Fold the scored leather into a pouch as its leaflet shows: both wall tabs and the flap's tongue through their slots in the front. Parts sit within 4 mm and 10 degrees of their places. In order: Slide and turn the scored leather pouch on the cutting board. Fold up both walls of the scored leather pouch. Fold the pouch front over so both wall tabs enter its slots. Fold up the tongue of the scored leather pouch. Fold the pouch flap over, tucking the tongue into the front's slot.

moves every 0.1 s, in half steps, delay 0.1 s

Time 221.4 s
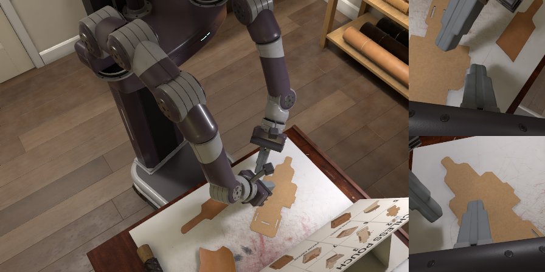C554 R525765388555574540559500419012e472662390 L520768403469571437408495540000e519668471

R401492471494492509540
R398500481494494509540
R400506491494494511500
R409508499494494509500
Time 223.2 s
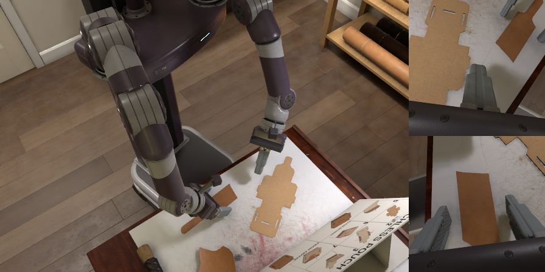C554 R491774383543582538565501424080e455662382 L520768403469571437408495540000e519668471

R500512502
L500500502
hold
hold
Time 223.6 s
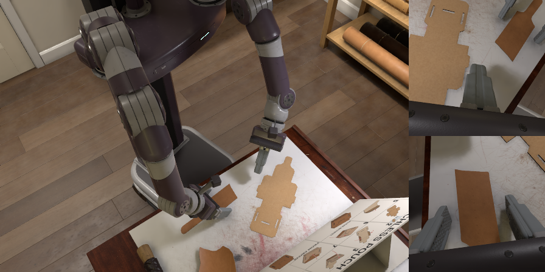C554 R491774383544582537565499424079e455663381 L520768403469571437408495540000e519669471

hold
R500504502
R500500502500500502496
R500498502
R500498502502500502496
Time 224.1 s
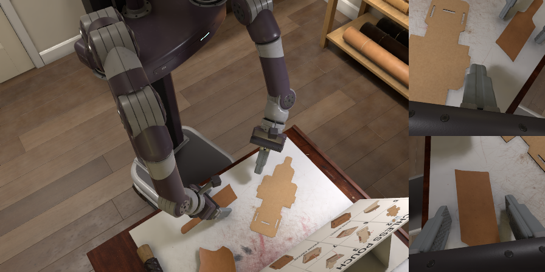C554 R491774383544582537566499424075e455662382 L520768403469571437408495540000e519669471

hold
R499498504500500500496
hold
R499498504500500500496
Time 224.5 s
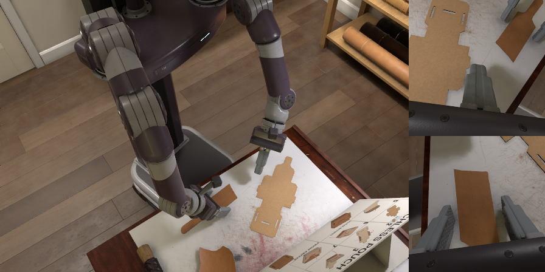C554 R491774383544582538566500424068e455662382 L520768403469571437408495540000e519668471

hold
R500498502500500500496
hold
R500498502500500500496
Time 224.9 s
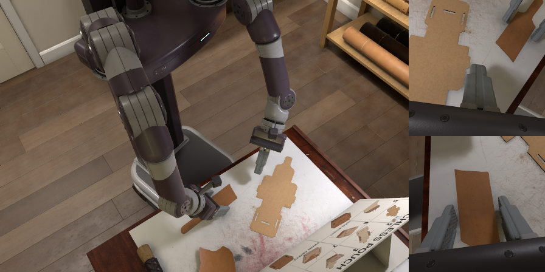C554 R491774383544582538565500424060e455662382 L520768403469571437408495540000e519668471

hold
R500498502500500500496
hold
R500498502500500500496
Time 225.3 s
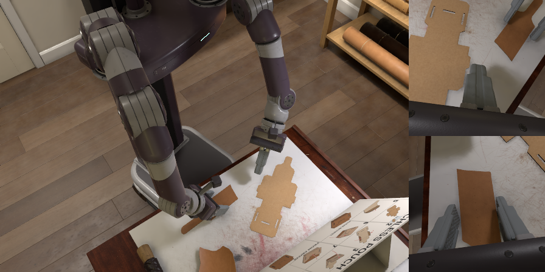C554 R491774383544582538565500424054e455662381 L520768403469571437408495540000e519668471

R500496502
R500494502
R500494502
hold
hold
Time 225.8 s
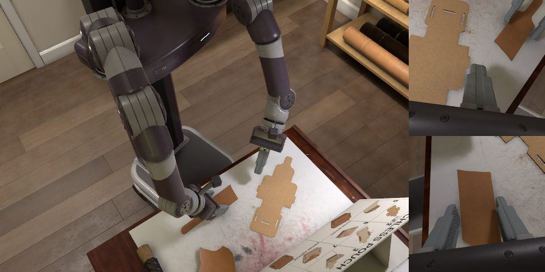C554 R491773383544582538565500424054e455662382 L520768403469571437408495540000e519668471

hold
hold
R499498504
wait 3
R501498508498492500500
R499496516498484500500
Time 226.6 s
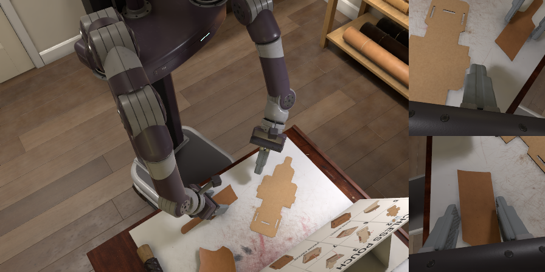C554 R491773383543582538566500425054e455661382 L520768403469571437408495540000e519668471

R500496524500474500500
R499498528500466500506
R499498532500462502500
R497498532500464502500
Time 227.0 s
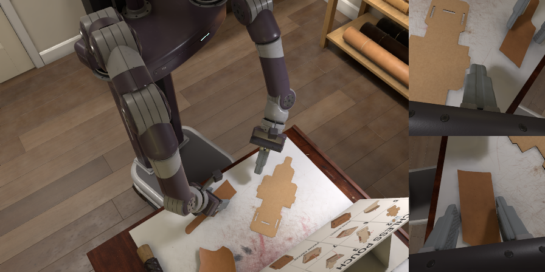C554 R491773388535582546580499440054e459662383 L520768403469571437408495540000e519668471

R497500528502468500500
R498500524502472500500
R499502518500480500500
R500504512500488500500
